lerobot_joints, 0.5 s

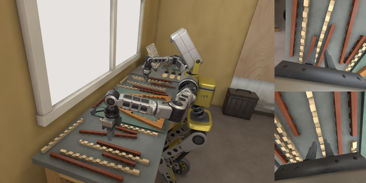R joints 99 65 -96 105 -86 92 -137, 425 -316 60, 0 0 -100, 5 100 0, 24. L joints 129 82 -121 70 -88 99 -11, 374 600 105, 0 0 -100, 5 -100 0, 25. Torso joints 327. Base. Camera 96 1224 670, 23 -88 -42, -95 -29 8
{"right_j1.pos": 98.8, "right_j2.pos": 65.2, "right_j3.pos": -95.5, "right_j4.pos": 105.2, "right_j5.pos": -86.0, "right_j6.pos": 91.6, "right_j7.pos": -137.0, "right_grip.pos": 22, "left_j1.pos": 128.9, "left_j2.pos": 82.3, "left_j3.pos": -120.9, "left_j4.pos": 70.0, "left_j5.pos": -88.0, "left_j6.pos": 98.7, "left_j7.pos": -10.7, "left_grip.pos": 23, "t1.pos": 326.7, "forward.pos": 0.0, "left.pos": 0.0, "turn_left.pos": 0.0}

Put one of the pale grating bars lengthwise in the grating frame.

{"right_j1.pos": 94.4, "right_j2.pos": 65.3, "right_j3.pos": -96.9, "right_j4.pos": 105.4, "right_j5.pos": -89.2, "right_j6.pos": 86.3, "right_j7.pos": -136.9, "right_grip.pos": 22, "left_j1.pos": 128.9, "left_j2.pos": 82.2, "left_j3.pos": -120.9, "left_j4.pos": 70.0, "left_j5.pos": -87.9, "left_j6.pos": 98.7, "left_j7.pos": -10.7, "left_grip.pos": 23, "t1.pos": 326.8, "forward.pos": -0.1, "left.pos": 0.0, "turn_left.pos": 0.0}
